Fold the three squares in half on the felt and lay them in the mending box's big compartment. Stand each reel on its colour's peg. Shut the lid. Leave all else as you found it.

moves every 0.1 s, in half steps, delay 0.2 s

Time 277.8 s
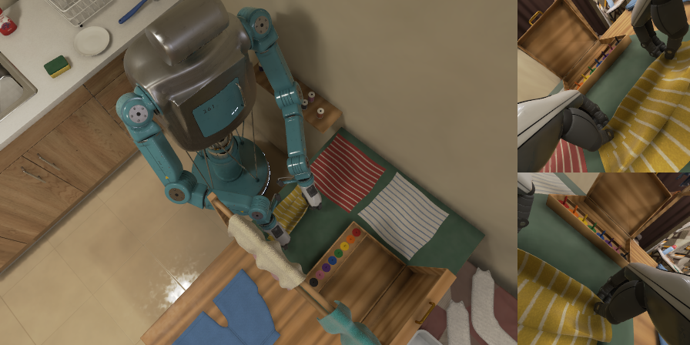C569 R506850317499600501562502422000t516542622i522556624m505557625e420793352 L535850352499600502438498578000t516458622i521444624m504442624e516798444

R501478501497500497500 L504478498t501490496i500508497
R501476501497500497500 L505476497497500497500m500504499
R503474500 L507474495
R503472500497500497500 L507474495497500497500i499508497
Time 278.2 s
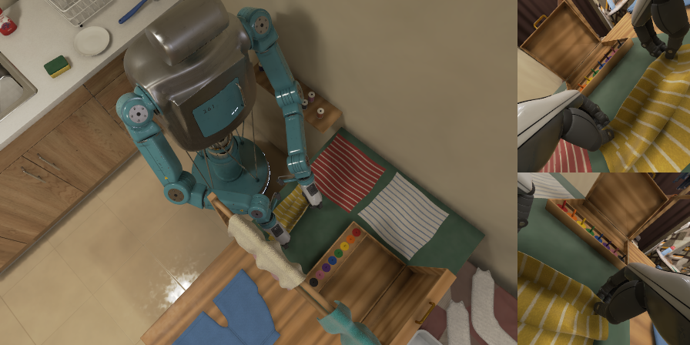C569 R506846317500600499562499422000t516542622i522556624m505557625e419793351 L536846352500600499438501578000t516458623i521444625m504442625e516798444

R504470498494500495500 L507472495494500495500
R505472497493502493500 L510470495493500493500
R507470495490502493500 L511468494491500492500
R508466494490502493500 L512466489490500493500
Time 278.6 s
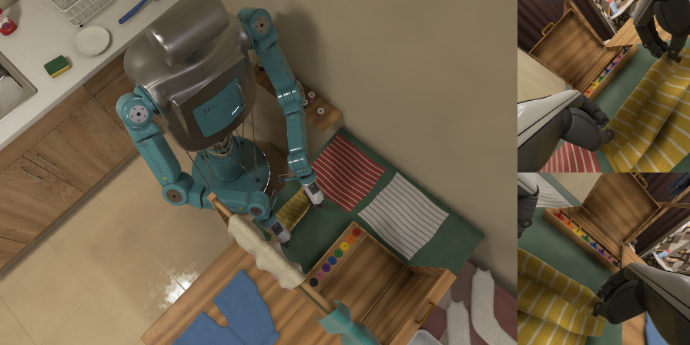C569 R507839316504600495562494422000t516542622i522556624m505557625e418792350 L538840350504600496438506578000t516458623i521444625m504443625e518797445

R511464491491502492500e500492492 L512466489490500493500
R515464489491502492500e504490490 L516464488491500492500
R516462488490502493500 L518462486491500492500
R518460486491500492500 L519460485491500492500
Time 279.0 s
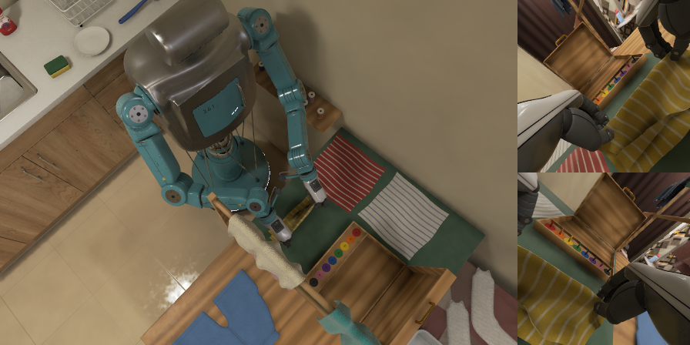C569 R510832314509599488560485421000t516542622i522556624m505557625e418791349 L541832348509599488438515577000t516458623i521444625m504443625e519797445

R520458483491500492500 L523458483491500492500e517486493
R522456482490502493500 L523456483491500492500e518486492
R522454482490502493500 L523454480490500493500
R516464485494502495500 L519464485493500496500
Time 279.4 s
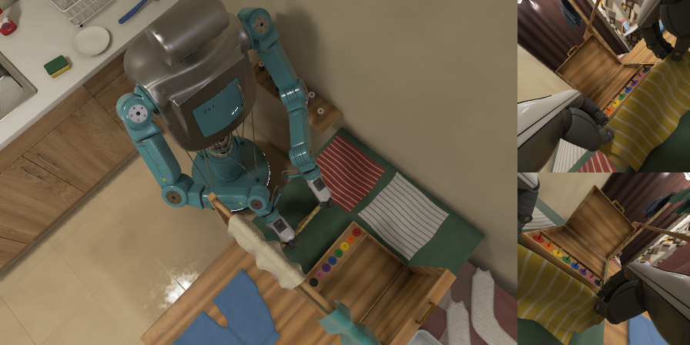C569 R514824311514597482559477422000t516542622i522556624m505557625e420789348 L545824345514597483439522576000t516458623i521444625m504443625e522794444

R510480492 L511480491497500497500
R503496497499500499500
R500500500
hold
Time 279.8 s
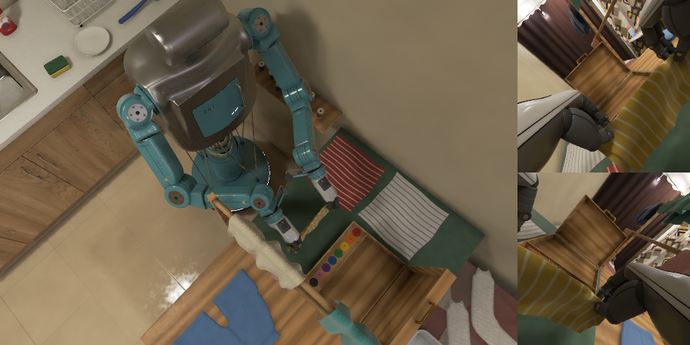C569 R517818309516596478557473423000t516542622i522556624m505557625e422788347 L548818342517596479440527575000t516458623i521444625m504443625e523793443

hold
hold
hold
hold
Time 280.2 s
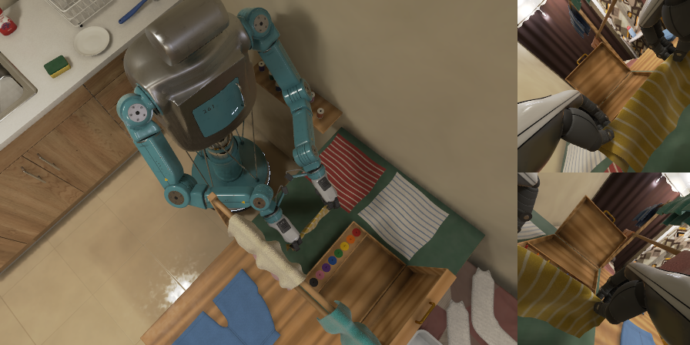C569 R517818309517596478557472423000t516542622i522556624m505557625e422788347 L548818342517596479440527575000t516458623i521444625m504443625e523793443

hold
hold
hold
hold
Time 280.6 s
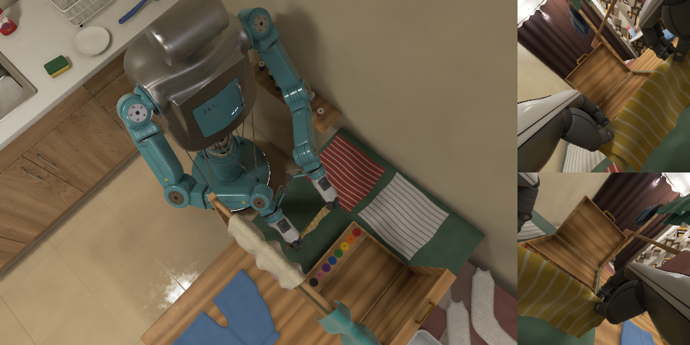C569 R517818309517596478557472423000t516542622i522556624m505557625e422788347 L548818342517596479440527575000t516458623i521444625m504443625e523793443

hold
hold
hold
hold
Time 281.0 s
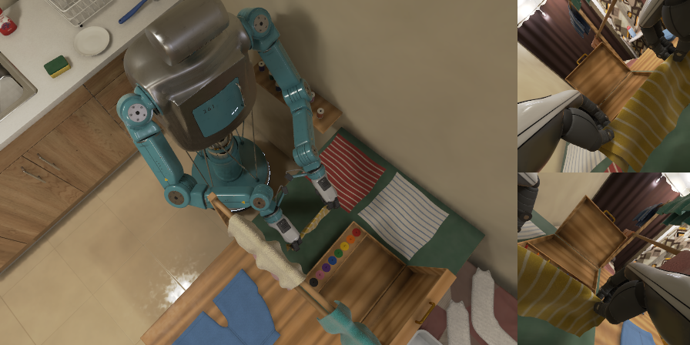C569 R517818309517596478557472423000t516542622i522556624m505557625e422788347 L548818342517596479440527575000t516458623i521444625m504443625e523793443

hold
hold
hold
R477500520503500503500 L477500520503500503500e514500518
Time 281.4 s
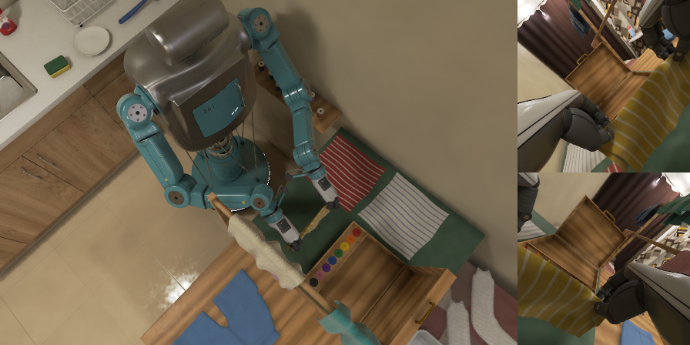C569 R517818309517596478557472423000t516542622i522556624m505557625e422788347 L548818342517596479440527575000t516458623i521444625m504443625e523793443

R455500541506498505500 L455500541506500505500e514506532
R447500547507498507500 L447500550507500507500e503514532
R451502545507498507500 L450502547507500507500e494516527
R455504541507498507500 L455504541509500505500
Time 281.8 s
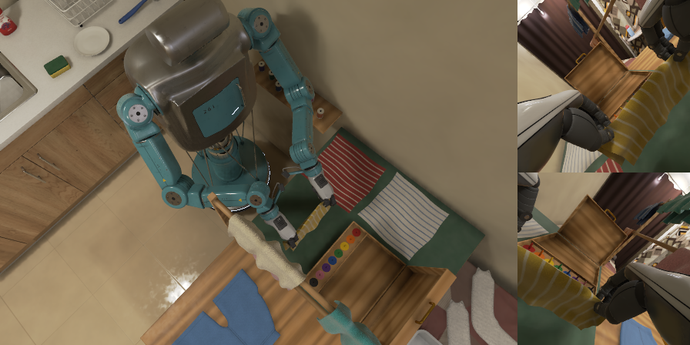C569 R511818314515597480558475423000t516542622i522556624m505557625e416791347 L542818347515597481440524576000t516458623i521444625m504443625e525794448

R458502538507498507500 L459502536509500505500
R461502535509498505500 L462502536507500507500
R465504530509498505500 L466504532507500507500
R470504527507498507500 L470504527509500505500
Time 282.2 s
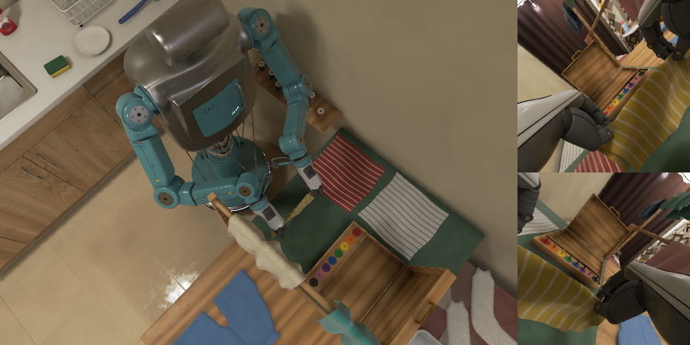C569 R500818324510599487561483422000t516542622i522556624m505557625e409794348 L532818357510599487439517577000t516458623i521444625m504443625e523797452

R474506523509498508500 L473506524509500505500
R478512521507500507500e487502499 L476512521507500507500
R478518521506500505500 L480520520506500505500
R482526517506500505500 L484526515506500505500
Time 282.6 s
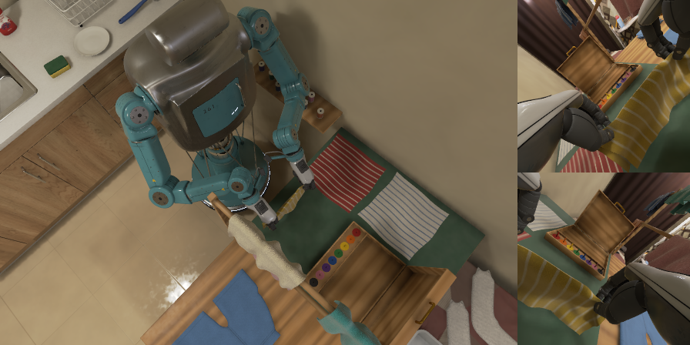C569 R494820329506600492562490422000t516542622i522556624m505557625e405795349 L526820363506600492438510578000t516458623i521444625m504443625e521799454

R488532511506500505500 L489530512506500505500
R497530503 L497530503
R504528496501500501500 L504528496501500501500
R511526491 L511528491
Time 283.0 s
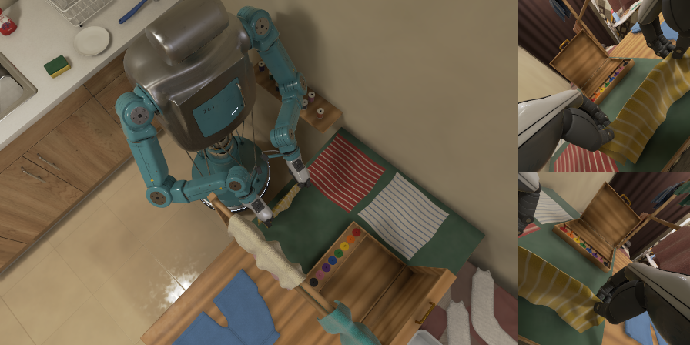C569 R491826332503600496562495422000t516542622i522556624m505557625e403796350 L523826365503600496438505578000t516458623i521444625m504443625e519801456

R516526485 L515526486
R520526480 L519524482
R522524479501500501500 L522524479501500501500
R523524478 L526524477
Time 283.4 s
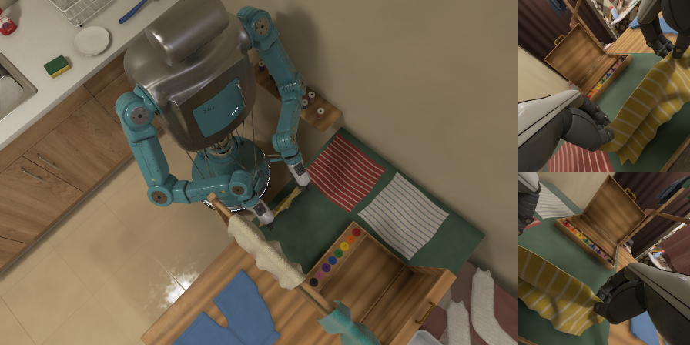C569 R494831330503600496562495422000t516542622i522556624m505557625e405796351 L526831363503600496438505578000t516458623i521444625m504443625e519800455

R526522477 L526522477e509490484
R524522479 L524522479e509490484
R522522479 L523522480500500500500
R520520480501500499500 L520520480
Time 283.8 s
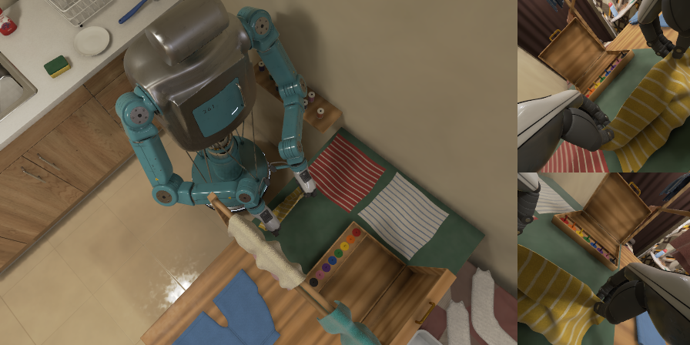C569 R499836325502600497562497422000t516542622i522556624m505557625e410795351 L531836358502600497438503578000t516458623i521444625m504443625e520799451

R519520482503500500500 L520520480501500501500
R519520482501500501500 L520518480
R522518482 L519518482
R519518482501500501500 L520518483500500500500
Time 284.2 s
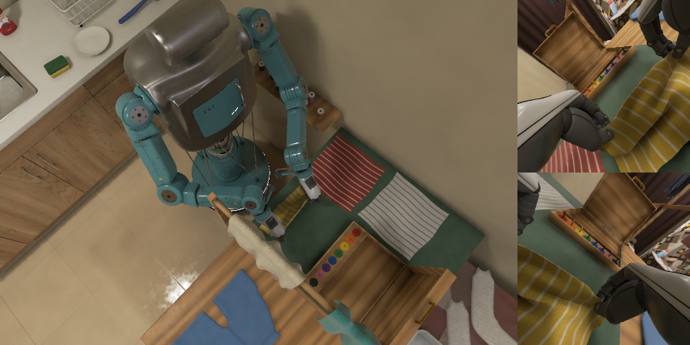C569 R504841320501600498562498422000t516542622i522556624m505557625e415794351 L536842354501600498438502578000t516458623i521444625m504443625e521797447

R519518482 L520518483501500501500
R520518480 L519518482
R520516480500500500500 L520516480
R519516482501500501500 L522516482501500501500
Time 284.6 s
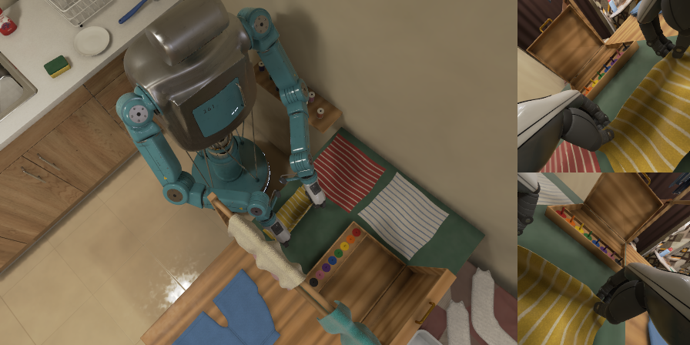C569 R508845316501600499562499422000t516542622i522556624m505557625e421792351 L540845350501600499438501579000t516458623i521444625m504443625e521795443

R518514483 L519514482
R511508488 L512510489
hold
R500500500
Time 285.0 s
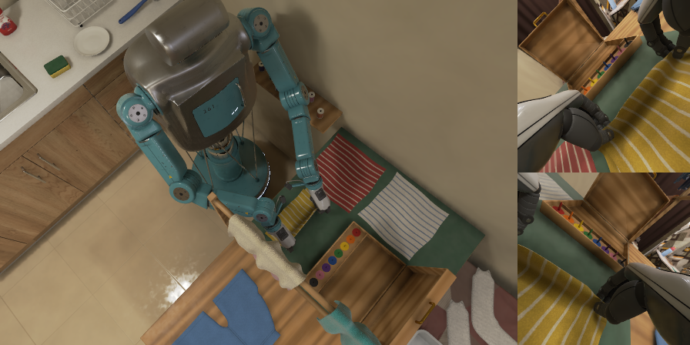C569 R511848313500600500562500422000t516542622i522556624m505557625e426789352 L543848346500600500438500579000t516458623i521444625m504443625e520792438

R500500500
hold
Rt501508498i499494498m500497499 Lt500491497i499507498
Rt501506498i499495498m500498499 Lt500497499i500504499m500501499
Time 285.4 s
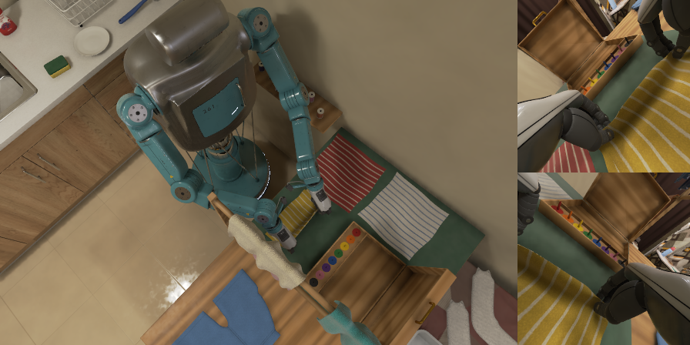C569 R512848313500600500562500422000t516542623i521556625m505557625e426789352 L543848346500600500438500579000t516458623i521444625m504443625e520792438

Rt500505498i499496498 Lt499506501i500498500m500497500
Rt500499500i500499500m500500499 Lt499508502i500496501m500496501
Rt500494501i500503500m500502500 Lt499509502i500495501
Rt500492502i500504501m500503501 Lt500505501
Rt500490502i500507501m500506501 L500498500t500505500i500496500m500497500
Lt500503500
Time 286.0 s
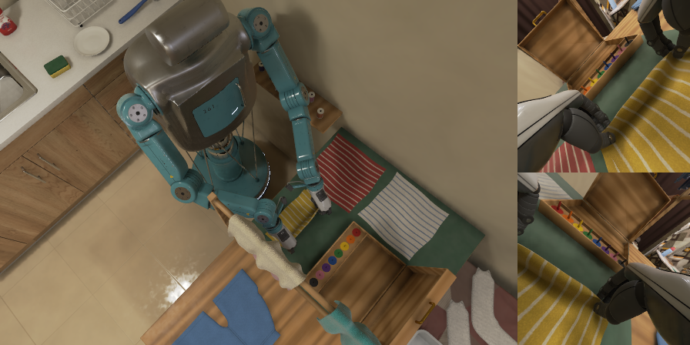C569 R512848313500600500562500422004t516539623i521557624m505558624e426789352 L543848346500600500438500579011t515466625i521440626m504440625e520792438

R500498500
hold
hold
hold
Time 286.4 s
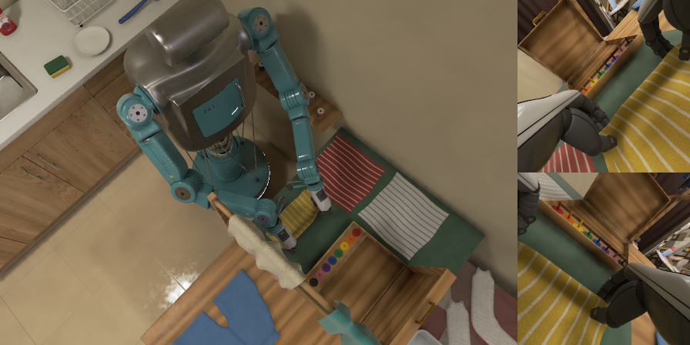C569 R512848313500600500562500422018t515530625i521563626m505564625e426789352 L543848346500600500438500579018t515470625i521437626m504437625e520792438

Rt500497500i500503500m500503500 Lt500503500i500497500m500497500
hold
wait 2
Rt500496500i500503500m500503500 L499498499t500504500i500497500m500496500
R500498500i500503500 Li500497500
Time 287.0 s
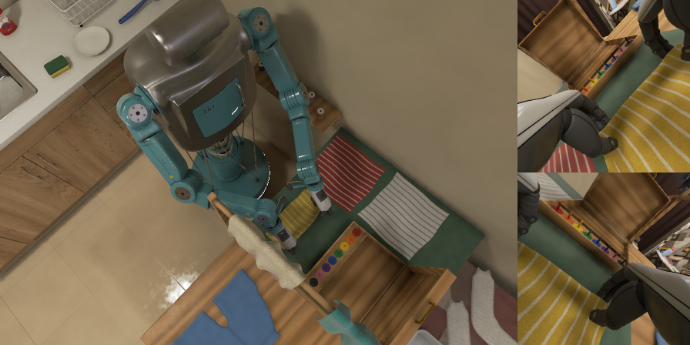C569 R512848313500600500562500422024t515528625i521566626m505567625e426789352 L543848346500600500438500579023t515473625i521434626m504434625e520792438

L500498500
hold
hold
hold
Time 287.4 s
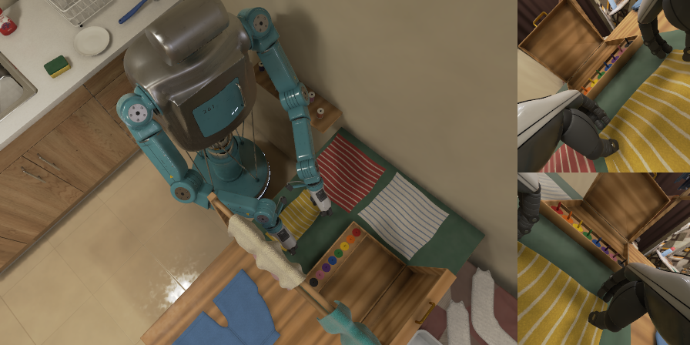C569 R512848313500600500562500422030t515524625i521569626m504569625e426789351 L543848346500600500438500579030t515476625i521431626m504430625e520792438

R500498500t500498500i500502500m500502500 Lt500502500i500497500m500498500
R499496501 L499496501
R497494503t500496500i500504500m500504500 L497492503t501504500i500496500m500496500
R497490503 L497490503
R496488504t500496500i500504500m500504500 L495488503t500504500i500496500m500496500
R495486506t500497500i500503500 L493486505t500503500
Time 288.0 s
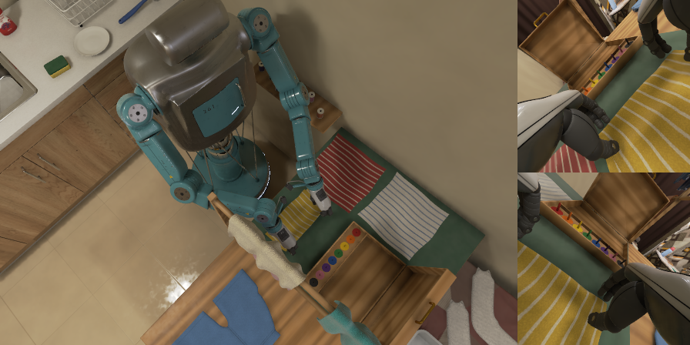C569 R511846313500600500562500422037t515521625i521573626m504573625e425790351 L543846347500600500438500579037t515479625i521427626m504427625e521792439

R495490503 L496490504
hold
R500500500
hold
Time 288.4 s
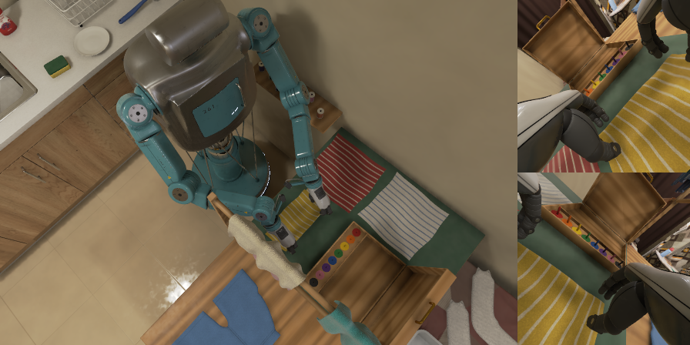C569 R510844314500600500562500422042t515518625i521576626m504575625e424790351 L542845348500600500438500578043t515482625i521424626m504424625e521793440

hold
R505500494t500501500i500498500m500499500 L508498494t500499500i500502500m500502500
R514500488t500503500i500497500m500497500 L515500489t500497500i500504500m500503500
R516502485t501506499m500498499 L518502489t500496500i500503500m500501500
R515504486t500503500i500497500m500498500 L516504491t500491499i500505499m500502499
